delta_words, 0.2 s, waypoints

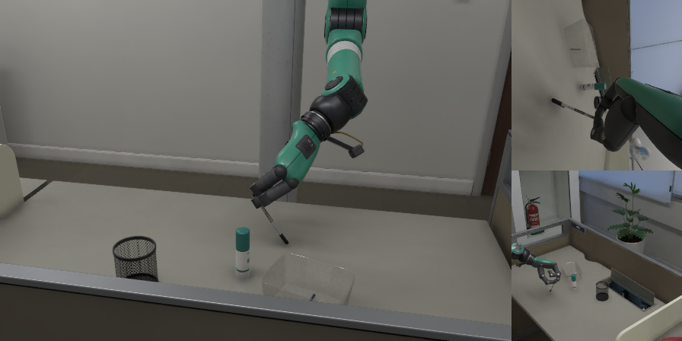R 1 433 862, -70 70 12, -21 -4 -98, 0, tips 25 48 133, 28 67 136, 9 56 79. Camera 525, 0 40 92, 100 -1 0

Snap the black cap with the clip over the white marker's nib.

R right 11 up 6 near 1 tipaway 2 tipleft 6t502510495i502490494m500499500
